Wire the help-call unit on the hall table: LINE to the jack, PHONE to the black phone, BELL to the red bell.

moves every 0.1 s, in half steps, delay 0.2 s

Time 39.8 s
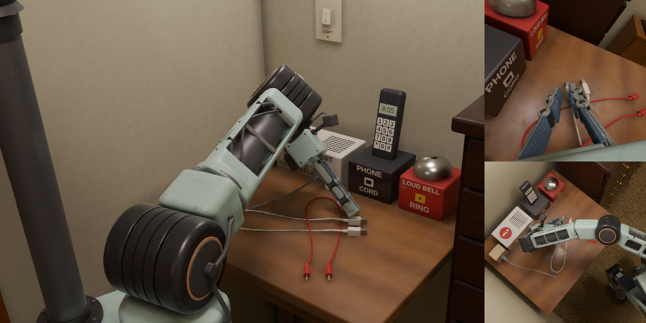C527 R549665518553571453478458412018e515585468

hold
R498502496
R498502492
R498504490
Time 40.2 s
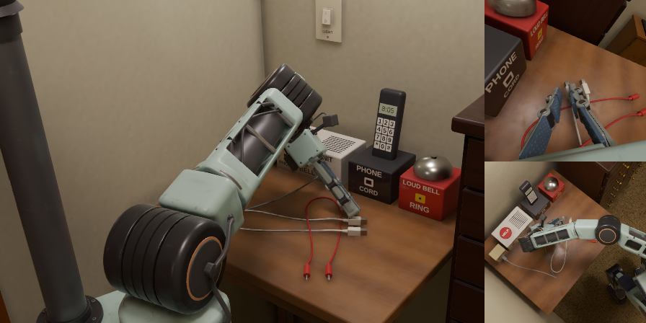C527 R549665517553571453478458412018e515584468

R496506490
R496508490
R496508490504500500500
R498508494508500500500
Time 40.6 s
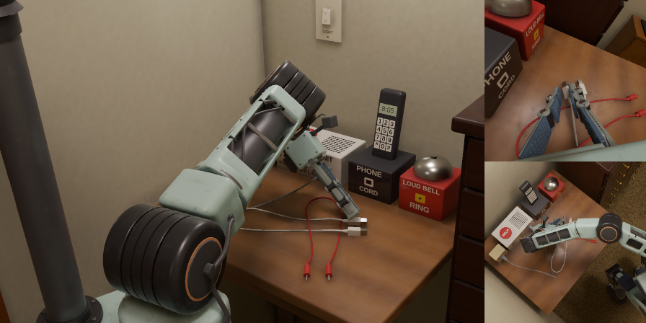C527 R548665515553570453478458412018e517583467

R498506496508500500495
R498504498506500500500
hold
hold
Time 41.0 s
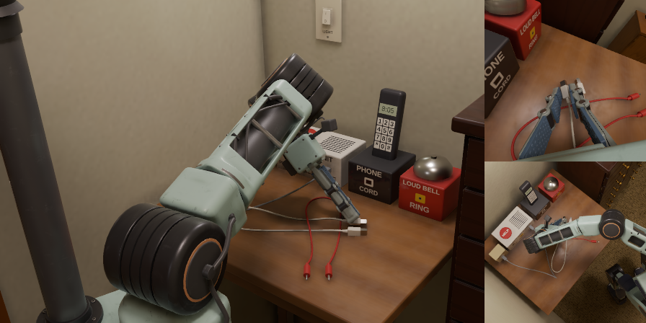C527 R548666514554572456478462410015e519579465

R502500500502500500500
R500502496516500496500
R500502490530500493500
R498504486534500493500
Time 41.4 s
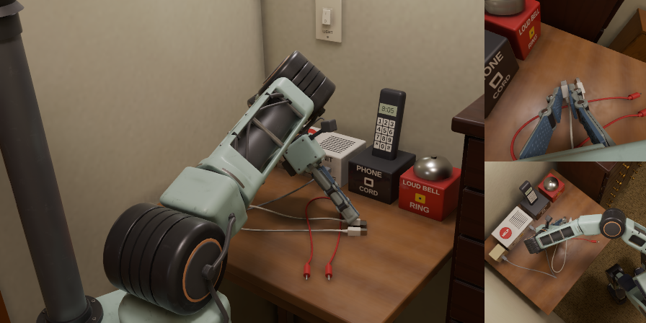C527 R548666514555573460477467408015e521576463

R498504488534500491500
R496506490532500493500
R496506492526500495500
R498504496514502498500
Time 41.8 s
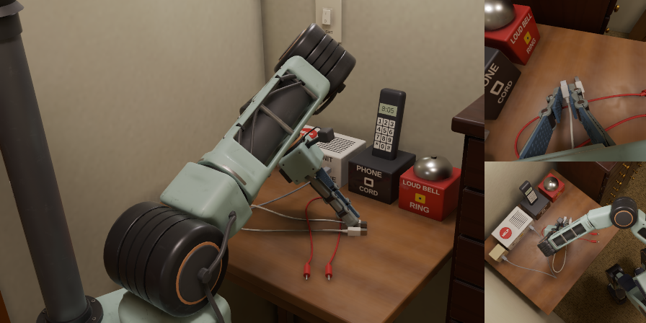C527 R547666511560578480477493403015e527564455

hold
R500502500500500500500
hold
hold
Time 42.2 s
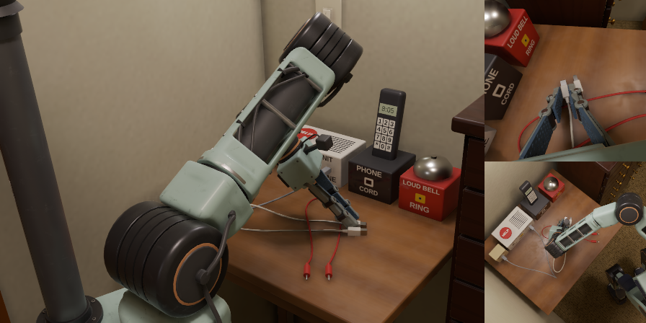C527 R547667510561578485476500403015e528562453

R500502500498500500493
R500502500498500500493
R500502500500502502493
hold
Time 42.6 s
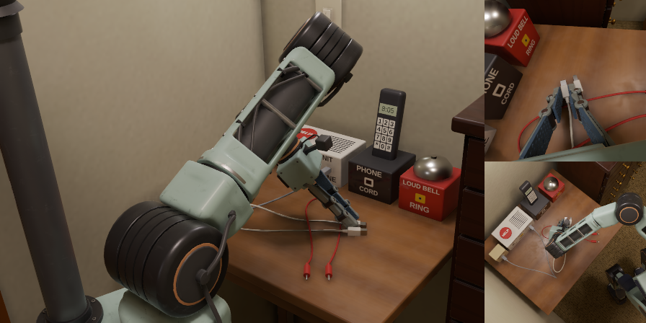C527 R547667510561578485476500403014e527562453

R500500502498500500500
R498482502
R492458508500498500500
R478436518500486500500
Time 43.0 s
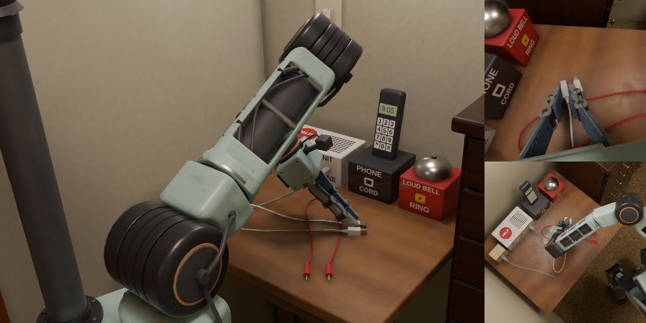C527 R546664511561578485476500403014e527561453

R463432531500474500500
R451440543500468500500e482466490
R447456547498466500500
R445470551498464500500
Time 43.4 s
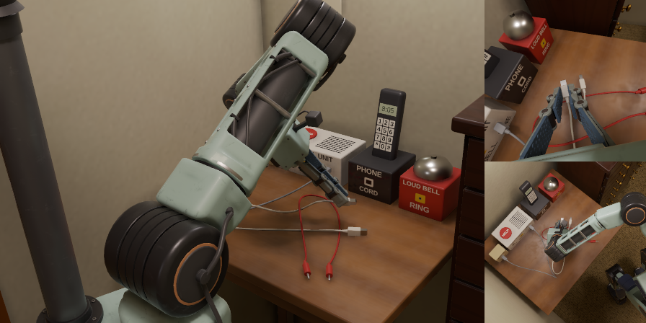C527 R538651518562578497495500400014e524553450

R443478553500464500500
R443484555500464500500
R445490555500466500500
R445496559500464502500
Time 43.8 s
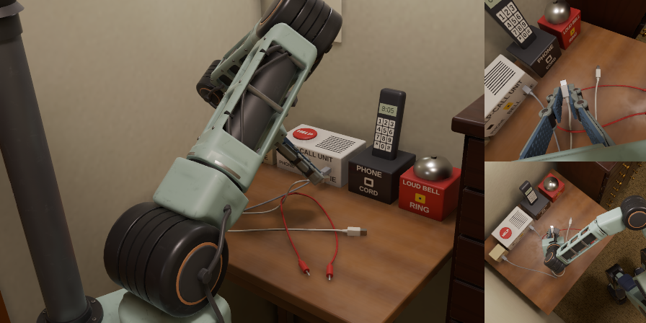C527 R527647528562578511519499402014e519550452

R447502559500464502500
R451506559500466500500e494516514
R453508561502464500500
R457514563502464502500
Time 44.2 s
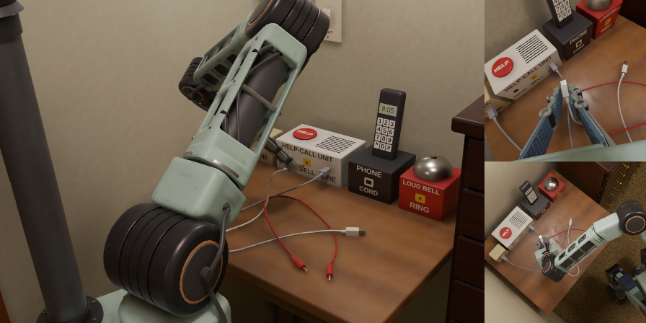C527 R514647542556578528546499411014e516552455

R463520563500464502500
R473530565500464500500
R485536564502466500500
R499536554502476500500
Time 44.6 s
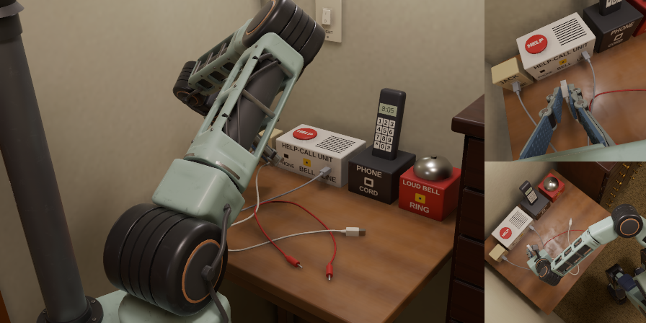C527 R507652556546578541568499427014e515558459

R509532540500488500500
R510520520
R504506506502498502500
hold
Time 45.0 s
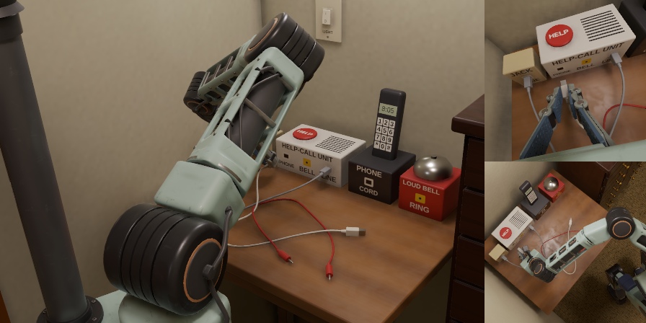C527 R508658563542578545574499433014e515564462

R500500498500500500500
R502500500
R506500504
R510498510
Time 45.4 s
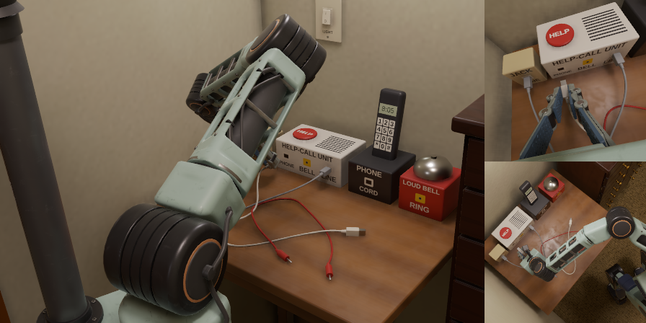C527 R508657563542578546574499433014e516564462

R512500514
R512500516502500500500
R512500514
R510500512
